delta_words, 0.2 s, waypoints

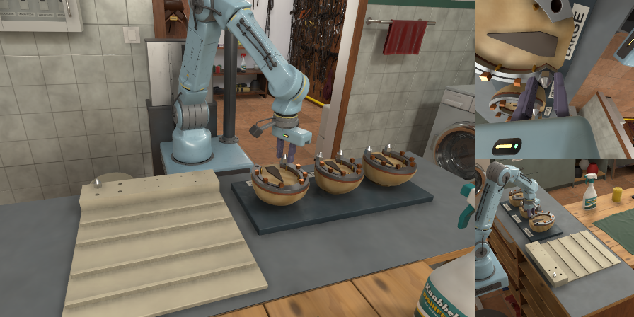R 134 365 790, 0 100 2, -68 -2 74, 28. Base. Camera 486, 1 44 90, 100 -3 0

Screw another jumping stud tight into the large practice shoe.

R left 3 near 6 ccw 26 tipright 1 B500500500
